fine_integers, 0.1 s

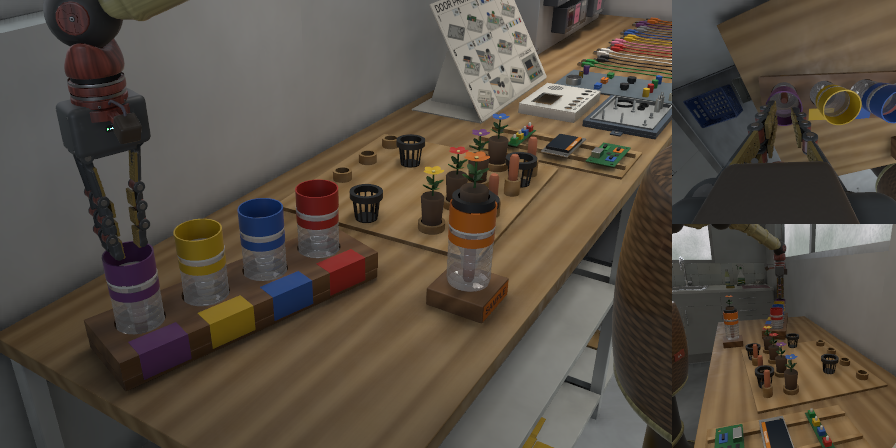R 511 677 177, 0 0 -100, 3 -100 0, 24. Base. Camera -304 927 614, 72 -51 -47, -59 -81 -3
51119,67701,17746,-31375,-536,70,2364,0,0,0

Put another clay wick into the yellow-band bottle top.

51075,67736,18427,-31372,-542,73,2366,-7,3,1
